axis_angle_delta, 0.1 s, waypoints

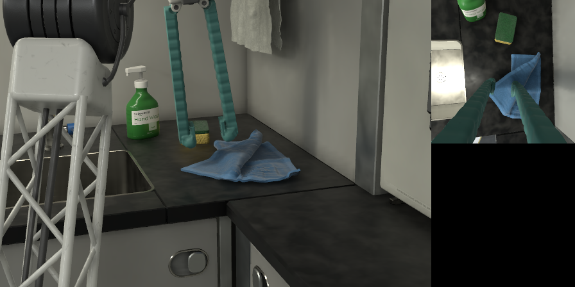R 868 -80 1157, 8 -11 -99, 28 -95 13, 51. Camera -492 -319 1527, 95 16 -28, 16 -99 -2

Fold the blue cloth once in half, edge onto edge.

position: -1.9 1.1 -0.3; rotation: -0.96 0.28 0.06 0.8
